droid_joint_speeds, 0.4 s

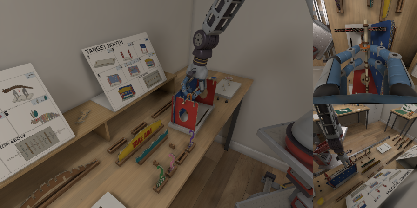R joints 66 28 123 11 23 -28, 446 -431 969, 11 -7 -99, 66 -74 13, 21, tips 18 -18 147, 18 19 146, -18 14 145, -18 -15 145. Torso joints 495. Base. Camera 783 239 1387, -20 -81 -55, -97 25 -2

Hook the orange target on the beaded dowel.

[0.00, 0.08, -0.02, 0.02, -0.04, -0.02, 0.95, 0.000, 0.000, 0.000, 0.000, 0.003, 0.002, 0.000, 0.000, 0.000, 0.000, 0.000, 0.000, 0.000, 0.000, 0.000, 0.000]
